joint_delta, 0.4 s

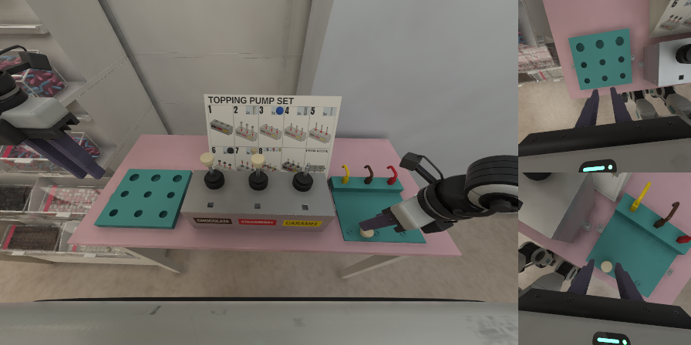R joints 75 88 -89 140 -107 71 -148, 325 -307 67, 19 8 -98, 37 -93 0, 48. L joints 111 77 -97 112 -80 101 -146, 385 384 207, 0 0 -100, -3 -100 0, 28. Torso joints 353. Base. Head 0 52. Camera 145 0 513, 61 0 -79, 0 -100 0

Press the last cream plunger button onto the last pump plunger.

R461514472482458447468500 L500500500500500500501500 E500500
